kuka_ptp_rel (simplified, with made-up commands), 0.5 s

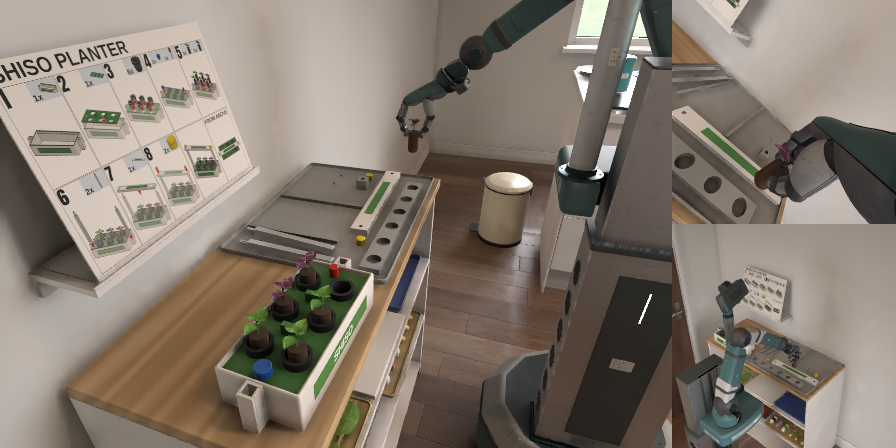R joints -90 16 113 8 0, 47 560 1054, 0 9 -100, 0 100 9, 22, tips 14 28 124, 21 65 125, 4 64 126. Torso joints 649. Base. Camera -1067 349 1438, 80 32 -51, 35 -94 -4

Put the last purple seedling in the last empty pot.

PTP_REL {A1 0.07, A2 0.01, A3 0.00, A4 0.00, A5 -0.03}
GRIP(7.1)
SET_base({forward -101.3, left 0.6, turn_left -0.70})
